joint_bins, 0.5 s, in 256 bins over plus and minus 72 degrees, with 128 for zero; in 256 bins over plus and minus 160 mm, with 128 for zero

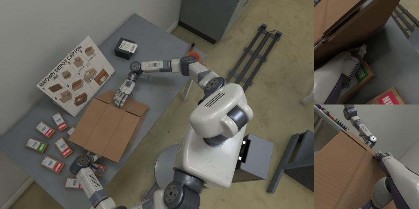R joints 39 41 -54 68 134 -67 -100, 525 -159 79, 1 57 -82, 0 82 57, 96, tips 15 -36 106, 21 133 104, 4 136 104, -13 131 104, -31 124 84. L joints 38 35 -51 73 85 -71 -71, 514 185 -6, -7 5 -100, 0 100 5, 29, tips 55 -104 74, 27 -141 100, 4 -154 101, -17 -145 97, -40 -123 85. Torso joints 754. Base. Camera 174 244 1227, 13 -37 -92, -92 -40 3

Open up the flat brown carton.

129 129 128 129 127 128 130 255 128 133 132 127 126 129 128 127 129 128 122 133 130 121 135 128 128 128 128 128 128 128 73 128 128 128 128 126 126 128 129 129 128 128 128 128 128 128 128 128 128 128
